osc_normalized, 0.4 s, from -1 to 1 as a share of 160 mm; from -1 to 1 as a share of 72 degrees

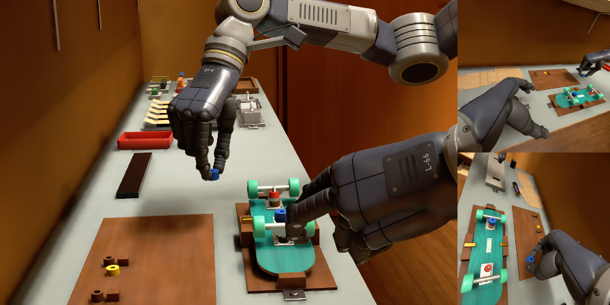R 581 -150 83, -1 0 -100, 45 89 0, 5, tips 16 33 124, 16 61 125, 7 44 64, -10 42 58, -21 41 52. L 407 152 121, 10 -70 -70, -99 -14 0, 91, tips 15 6 124, 24 -100 125, 6 -101 125, -10 -40 66, -21 -39 59. Base. Camera 459 704 331, 11 -96 -26, -99 -11 -3

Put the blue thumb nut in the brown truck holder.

[0.103, 0.015, -0.001, 0.000, 0.002, -0.218, 1.00, 0.000, 0.000, 0.000, 0.000, 0.000, 0.000, 0.000, 0.000, 0.000, 0.000, 0.000, 0.000, 0.000, 0.000, 0.000, 0.000, 0.000, 0.000, 0.000, 0.000, 0.000, -0.91, 0.000, 0.000, 0.000, 0.000, 0.000, 0.000, 0.000, 0.000, 0.000, 0.000, 0.000, 0.000, 0.000, 0.000, 0.000, 0.000, 0.000, 0.000]
